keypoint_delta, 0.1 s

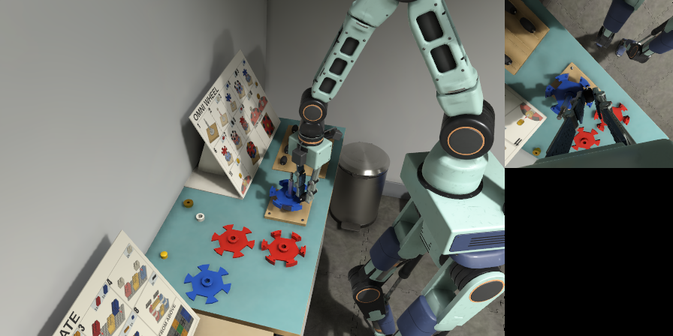R 147 900 962, 0 100 0, 70 0 -71, 21. Base. Camera 996, 0 65 76, 100 0 0

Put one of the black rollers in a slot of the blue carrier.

R500503500514499484485499513 B500500500
